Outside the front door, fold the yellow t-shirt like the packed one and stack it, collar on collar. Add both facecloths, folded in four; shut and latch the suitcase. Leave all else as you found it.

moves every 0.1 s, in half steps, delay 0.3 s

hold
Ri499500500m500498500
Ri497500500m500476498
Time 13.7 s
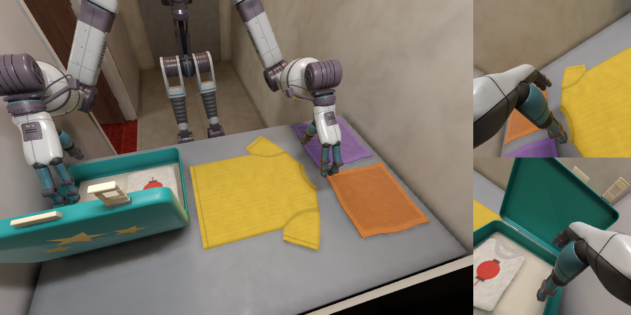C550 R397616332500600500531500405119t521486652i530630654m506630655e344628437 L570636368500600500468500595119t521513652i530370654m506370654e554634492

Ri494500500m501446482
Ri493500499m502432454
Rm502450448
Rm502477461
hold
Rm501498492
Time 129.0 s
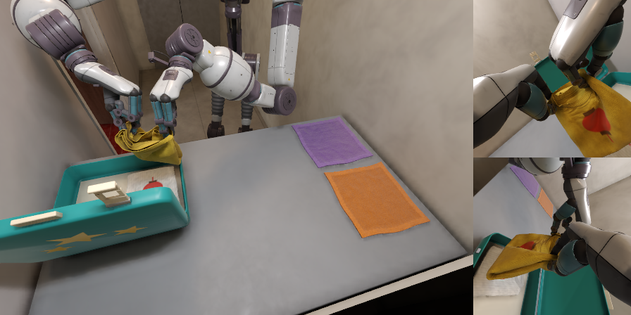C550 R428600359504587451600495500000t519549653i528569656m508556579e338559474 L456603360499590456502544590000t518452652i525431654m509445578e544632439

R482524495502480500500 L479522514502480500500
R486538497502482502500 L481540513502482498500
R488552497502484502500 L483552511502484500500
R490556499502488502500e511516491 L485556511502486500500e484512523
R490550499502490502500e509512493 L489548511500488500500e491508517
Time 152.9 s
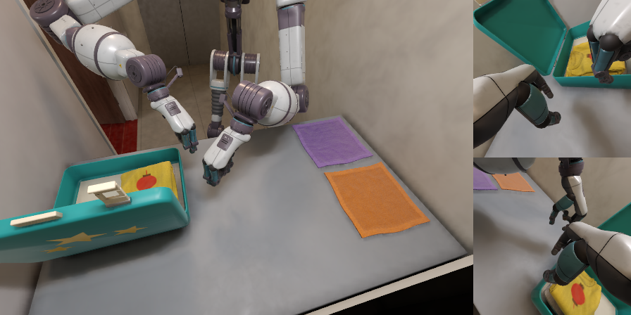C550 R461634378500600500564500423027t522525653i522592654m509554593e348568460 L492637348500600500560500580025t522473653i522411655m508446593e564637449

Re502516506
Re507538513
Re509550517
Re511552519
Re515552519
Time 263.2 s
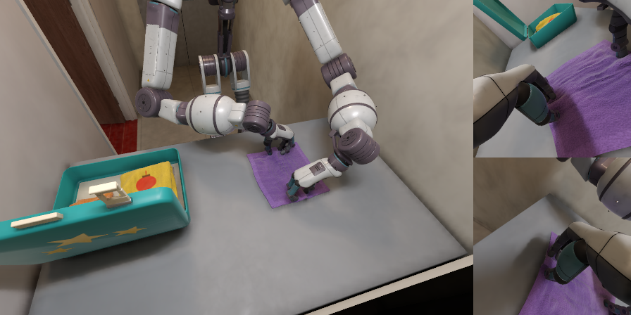C550 R546666401501600500595499532029t521530653i529579655m506580654e421632432 L562667352499600499595501532028t521467654i530419655m506418654e611613465

Rt500506500i500495500m500495500 Lt500494500i500506500m500506500
Rt500506500i500494500m500495500 Lt500493500i500506500m500505500
R500508498t501506500i500494500m500495500 L500508500t500493500i500506500m500505500
Rt501506500i500494500m500495500 Lt500493500i500506500m500505500
R500506498t501506500i500493500m500495500 Lt500493499i500507500m500505500
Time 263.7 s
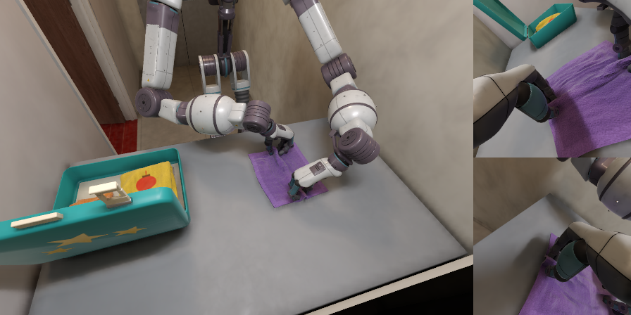C550 R546666401501600500595499532015t521537653i529571655m506573654e421632432 L562667352499600499595501532013t521460654i530427655m506426655e611613465

Rt500506500i500493499m500495500 L502510500t500492499i500507499m500505500
Rt500507500m500495500 Lt501496499i500508499m500506500
Rt500503499i500498499m500495500 Li500503499m500506500
Rt500507498i500495498m500498499 Lm500506499
Rt501512497i500492498m500497499 Lt501489498i500506498m500501499
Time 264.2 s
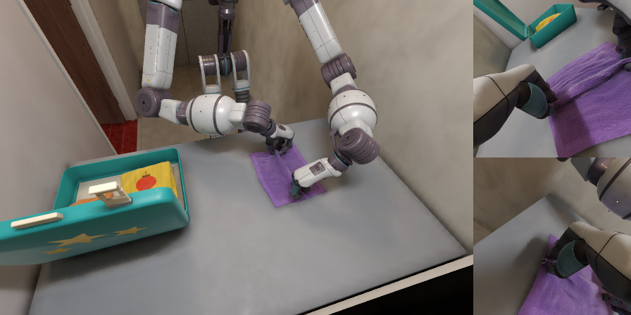C550 R546666401501600500595500532003t521542654i530565656m506566655e422632432 L561667352499600499595502532002t521455655i530433656m506433655e611613465

Rt501516496i500492497m500497498 L504510502t501485496i500507497m500501498
R498508498 Lt501483496i500508497m500502498
Lt501483495i499509497
Rt501517495i499487496m501496498 Lt502480494i499511496m500505498
R500506500t502525491i499482493m501493496 L502508500t503472490i499516493m501507496
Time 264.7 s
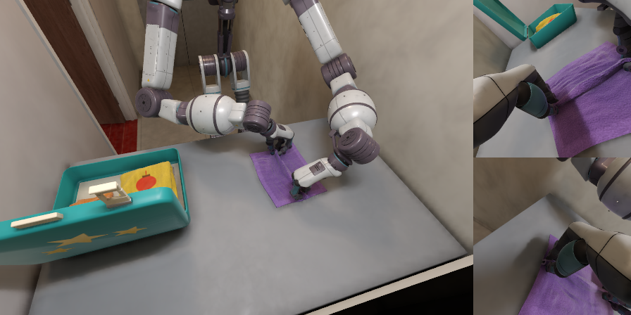C550 R546666401500600500595500532000t522543654i530565656m505563655e422632432 L561667352499600499595502532000t521456655i530436655m506435655e611613465

R500502500t503529489i498479491m501492495 L502504500t504468488i499520492m501508496
R500500500t503530489 L502500500m501508496
R500496500 L502496500t503467488
R500490500i495484493m500493497 L502490500
R500484502 L502486500
R500480502 L500482500
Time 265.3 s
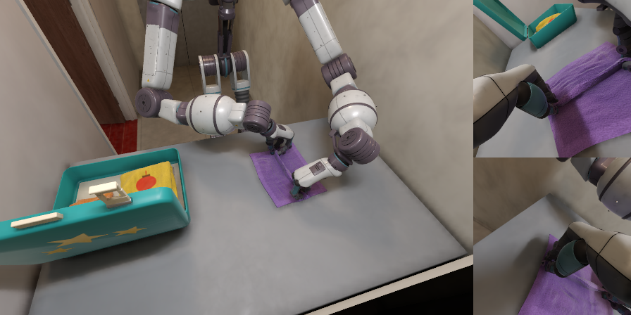C550 R546666401500600500595500532000t523543655i534561654m506562653e422632432 L562667352499600499595501532000t521455655i529436655m506437654e611613465

R500480502i500482492 L500478500
R500476500t505530489 L500476500
R500478500 L500478500
R500488500 L500488500
hold
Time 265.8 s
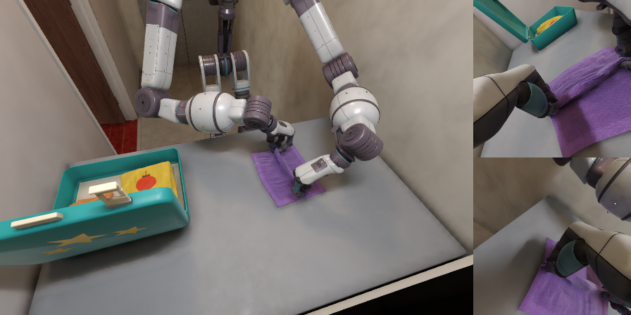C550 R546661401500600500595500532000t519543654i528562654m505561653e422631430 L562662352499600499595501532000t521455655i529436655m506437654e612612465

hold
R500500500
R500498500 L500500500
R500492500502500498500 L500492500502500498500
R498486500502500496500 L500486500502500496500
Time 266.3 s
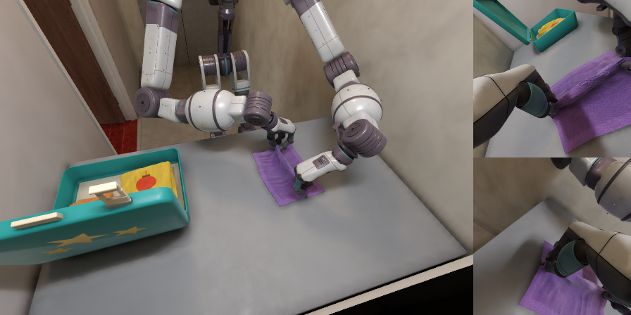C550 R546658401500600500595500532000t521543654i531561654m505561653e422631429 L562659352499600499595501532000t521455655i529436655m506437654e613611464

R498482500500500496500 L498482500500500496500
R498482502500500496500 L498484502502500496500
R500480500502500494500 L498480502502500496500
R500480500502500494500 L500480500502500494500
R500480500502500494500 L500482500502500494500
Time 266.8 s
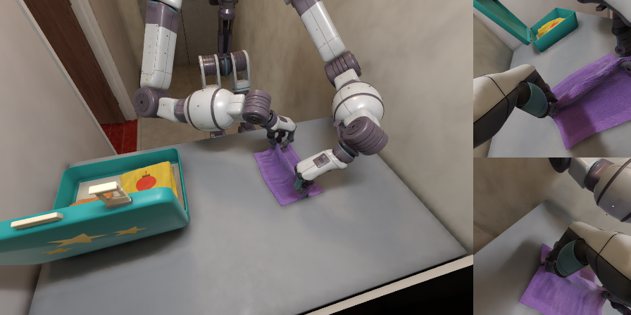C550 R546655401503600501595497532000t521543654i531561654m505561654e421630429 L562656352501600500595499532000t521455655i529436655m506437654e614610463

R498480500502500494500 L498480500502500494500
R498480500502500494500 L498480500503500492500
R498480500503500492500 L498480498503500490500
R498482500505500490500 L498480498503500490500
R498482498505500490500 L498482500503500490500
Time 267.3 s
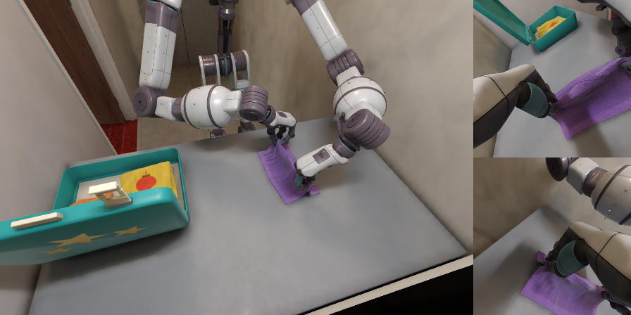C550 R546650401508600502595492532000t521543654i531561654m505561654e420630429 L562651352506600502595494532000t521455655i529436655m506437654e614607461

R498482500503500490500 L498482500503500490500
R498482500503500490500 L498480500505500490500
R498482500505500488500 L498480500505500490500
R496482498505500488500 L498482500503500488500
R496484500503500488500 L498482498503500488500
